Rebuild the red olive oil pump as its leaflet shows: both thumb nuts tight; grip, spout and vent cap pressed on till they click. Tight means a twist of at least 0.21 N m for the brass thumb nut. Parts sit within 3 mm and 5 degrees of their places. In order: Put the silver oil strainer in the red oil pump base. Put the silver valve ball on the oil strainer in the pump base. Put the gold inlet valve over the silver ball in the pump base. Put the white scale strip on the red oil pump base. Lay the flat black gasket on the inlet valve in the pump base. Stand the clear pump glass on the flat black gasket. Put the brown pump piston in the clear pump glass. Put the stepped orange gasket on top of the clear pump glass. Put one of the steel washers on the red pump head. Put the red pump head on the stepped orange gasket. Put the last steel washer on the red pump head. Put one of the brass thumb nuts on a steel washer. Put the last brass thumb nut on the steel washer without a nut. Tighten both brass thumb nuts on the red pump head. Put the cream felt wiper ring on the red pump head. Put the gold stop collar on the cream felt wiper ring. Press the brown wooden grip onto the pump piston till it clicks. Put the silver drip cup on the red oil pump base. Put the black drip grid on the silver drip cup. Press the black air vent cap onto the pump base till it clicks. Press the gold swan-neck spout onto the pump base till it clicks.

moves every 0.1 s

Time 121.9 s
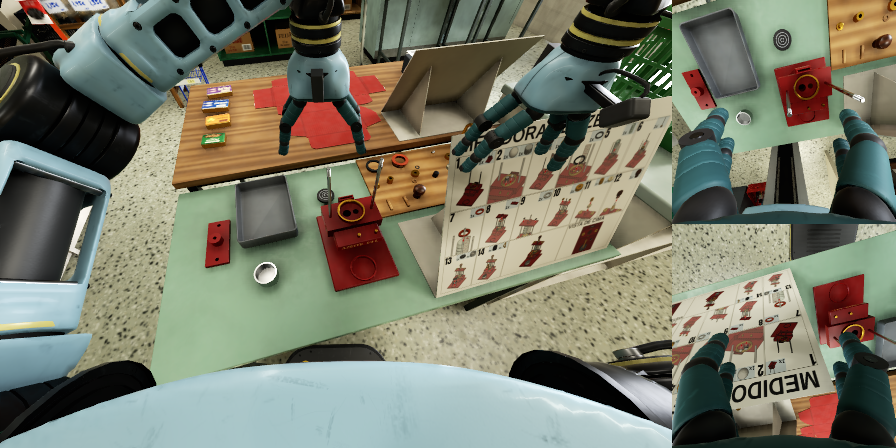C557 R567556316500600500400500498112t519434631i519566631m481566631r481434631e606500251 L496560331500600500600500503112t519566631i519434631m481434631r481566631e432533299

R499499499 L499499499
R499498499 L499498499
R499495499e499495501 L499495499e500496500
R499489499e499489501 L499490499e500490500
R499483498e500483501 L499484498e500484500
R499478498e500478502 L499478498e500479500
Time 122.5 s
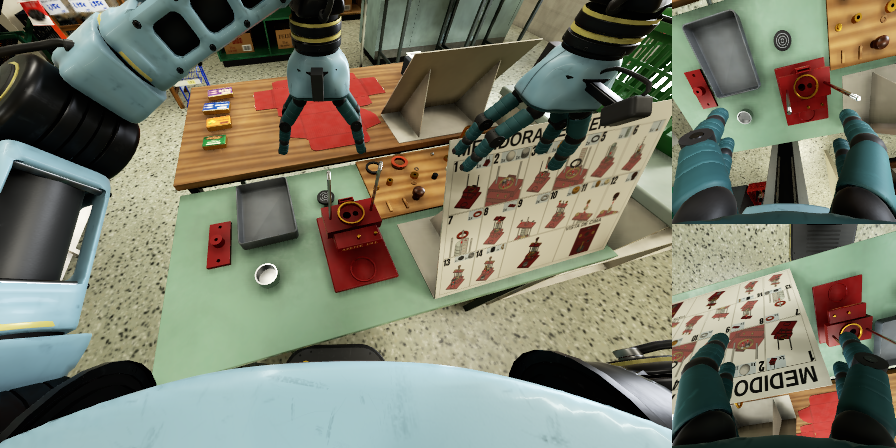C557 R567555316500600500400500498112t519434631i519566631m481566631r481434631e606500251 L496560331500600500600500503112t519566631i519434631m481434631r481566631e432533299

R499473498e499475501 L499473498e501475500
R499469499e498473501 L499469499e502472500
R499469499e498473501 L499469499e502473500
R499472499e499474502 L499472499e501474500
R499474499e499474502 L499474499e500475500
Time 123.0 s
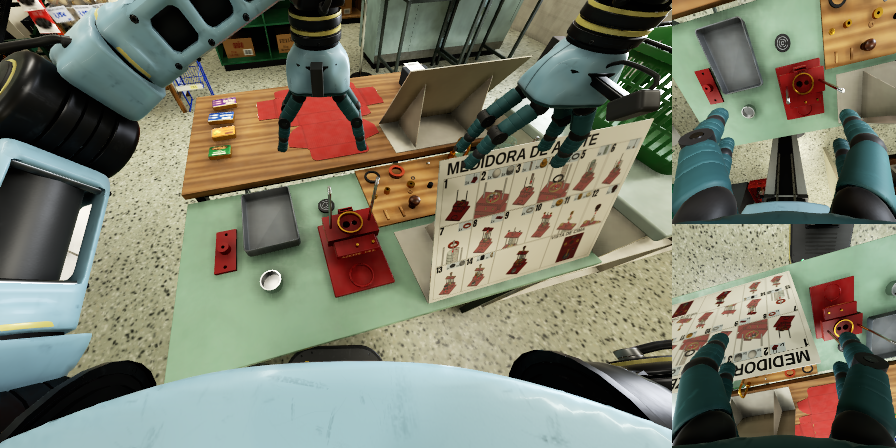C557 R567554316500600500400500498112t519434631i519566631m481566631r481434631e606499250 L496559331500600500600500503112t519566631i519434631m481434631r481566631e432532299

R499475499e499474502 L499475499e500475500
R499474499e499474501 L499474499e500474500
R499473498e499474501 L499473498e501474500
R499474498e500475501 L499474498e500475500
R499474498e499475502 L499474498e500475500
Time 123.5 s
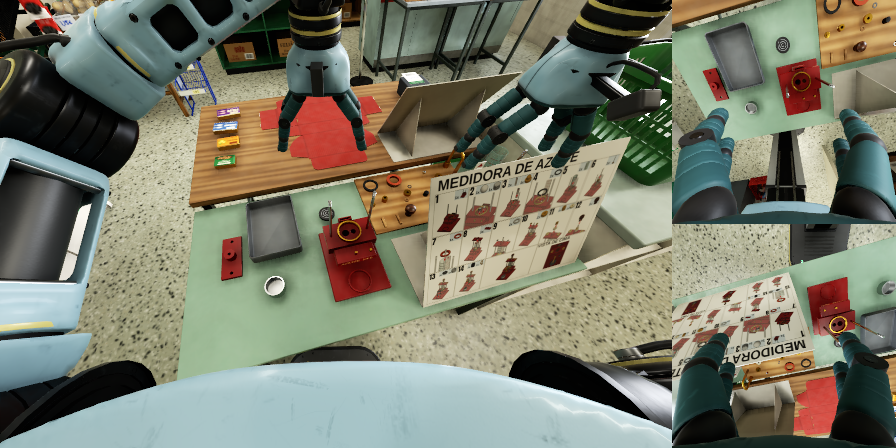C557 R567554316500600500400500498112t519434631i519566631m481566631r481434631e606499250 L496558331500600500600500503112t519566631i519434631m481434631r481566631e432532299

R499475499e499475502 L499476499e500476500
R499474499e499475502 L499475499e501476500
R499475499e499475502 L499475499e500476500
R499475499e499475502 L499474499e500476500
R499475499e499475502 L499474499e500476500
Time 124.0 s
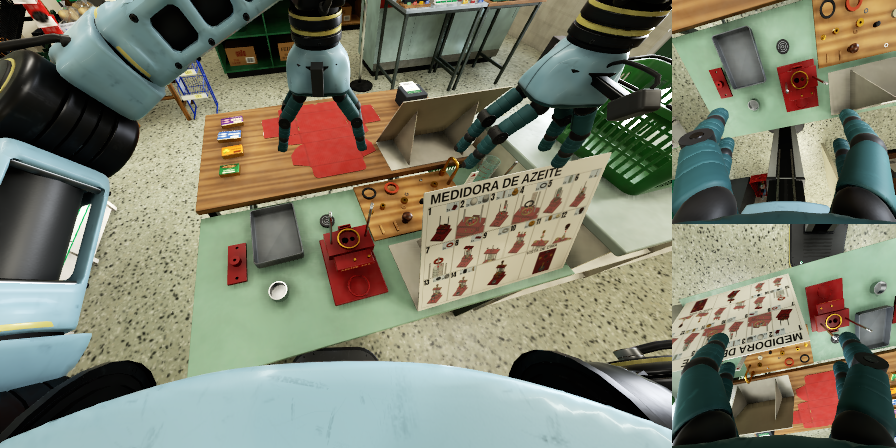C557 R567554316500600500400500498112t519434631i519566631m481566631r481434631e606499250 L496558331500600500600500503112t519566631i519434631m481434631r481566631e432532299

R499474498e499475502 L499475498e500476500
R498475498e499475502 L499476498e500476500
R498474498e499475502 L498475498e500476500
R499475499e499475502 L498475499e500476500
R499475499e499475502 L499474499e500475500
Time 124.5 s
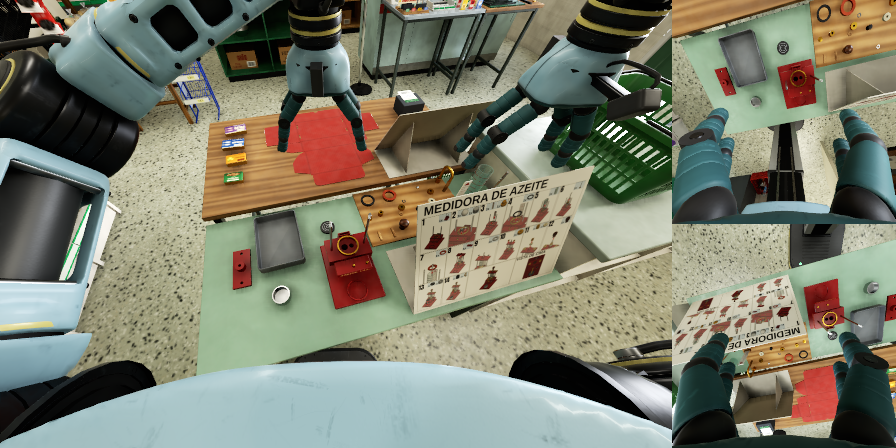C557 R567554316500600500400500498112t519434631i519566631m481566631r481434631e606499250 L495558331500600500600500503112t519566631i519434631m481434631r481566631e432532299

R499475499e499475502 L499475499e501475500
R499475498e499475502 L499476498e500476500
R499478498e500476502 L499479498e499478501
R499483498e501478502 L499483499e499481501
R499489499e500485503 L499489499e499487501
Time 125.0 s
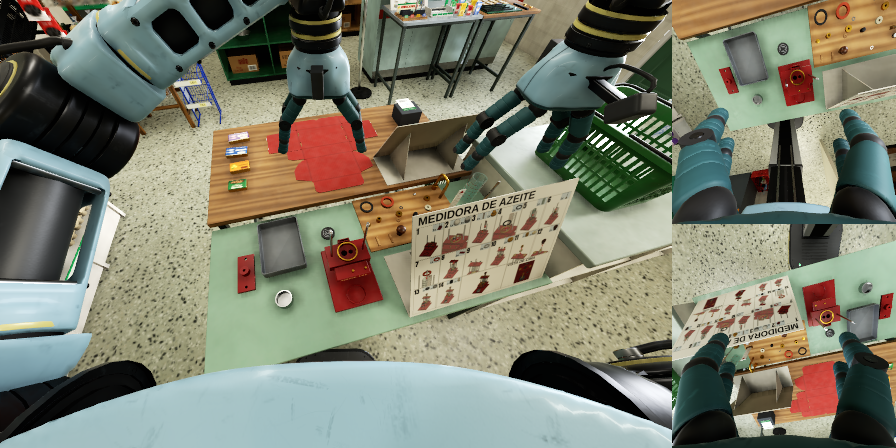C557 R567555316500600500400500498112t519434631i519566631m481566631r481434631e606500250 L496560331500600500600500502112t519566631i519434631m481434631r481566631e432533299

hold
R499498499
hold
hold
hold
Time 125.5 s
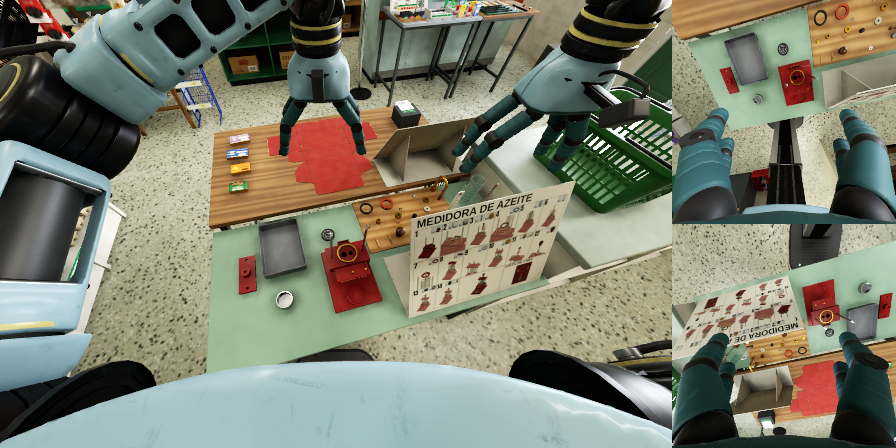C557 R567556316500600500400500498112t519434631i519566631m481566631r481434631e606500250 L496560331500600500600500503112t519566631i519434631m481434631r481566631e432533299

B500497503
B502491511
B503483521
B505474531
B506466540
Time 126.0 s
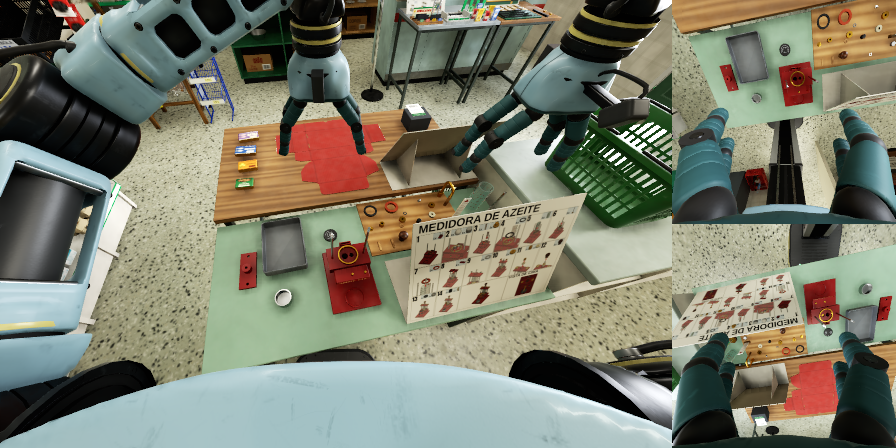C557 R567556317500600500400500498112t519434631i519566631m481566631r481434631e606500249 L496560331500600500600500503112t519566631i519434631m481434631r481566631e433533300

B508459548
B510454555
B511449561
B512445565
B513442569
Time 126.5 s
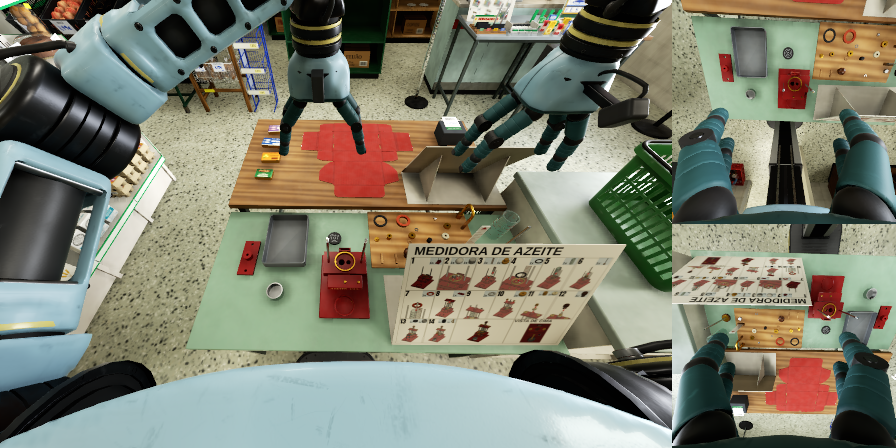C557 R567556317500600500400500498112t519434631i519566631m481566631r481434631e607500251 L496560331500600500600500503112t519566631i519434631m481434631r481566631e432533299

B514441571
B514441572
B513441570
B512443568
B512447564
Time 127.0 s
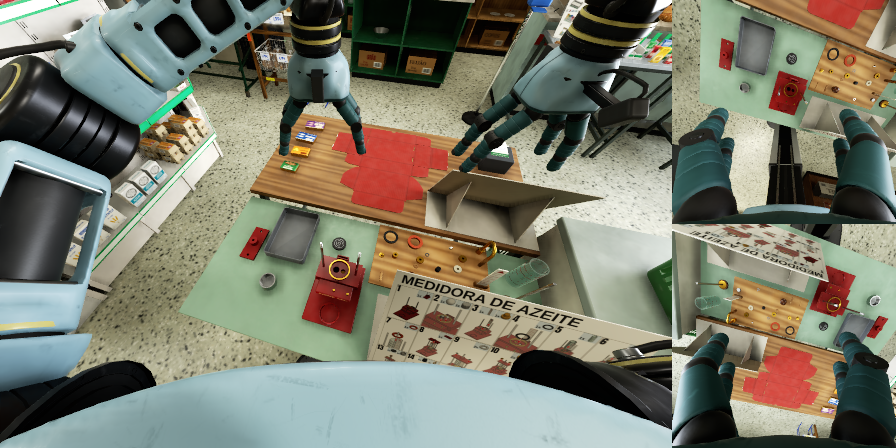C557 R566556316500600500400500498112t519434631i519566631m481566631r481434631e604500248 L495560331500600500600500503112t519566631i519434631m481434631r481566631e430533300

L497499498 B511451558
B509456552
B507463545
B506470536
B504478526
